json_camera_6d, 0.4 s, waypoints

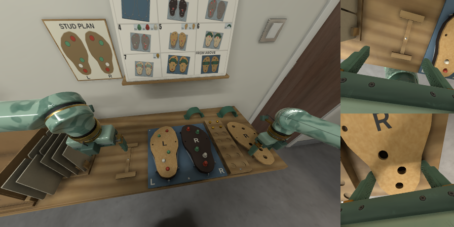R 427 174 541, -1 74 67, 97 -17 20, 93. L -222 130 404, -1 63 77, 99 -11 10, 110. Base. Head 0 43. Camera 507, 0 -74 -68
{"right": {"position": [0.427, 0.174, 0.541], "rotation": [-0.261, -0.648, 0.715, 0.965, -0.170, 0.198], "gripper": 0.093}, "left": {"position": [-0.222, 0.130, 0.404], "rotation": [-0.145, -0.767, 0.625, 0.989, -0.106, 0.101], "gripper": 0.110}, "base": [0.000, 0.000, 0.000], "head": [0.000, 0.743]}

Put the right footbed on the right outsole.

{"right": {"position": [0.429, 0.148, 0.517], "rotation": [-0.261, -0.653, 0.711, 0.965, -0.180, 0.189], "gripper": 0.083}, "left": {"position": [-0.221, 0.130, 0.405], "rotation": [-0.148, -0.761, 0.632, 0.989, -0.108, 0.102], "gripper": 0.110}, "base": [0.000, 0.000, -0.001], "head": [-0.019, 0.751]}
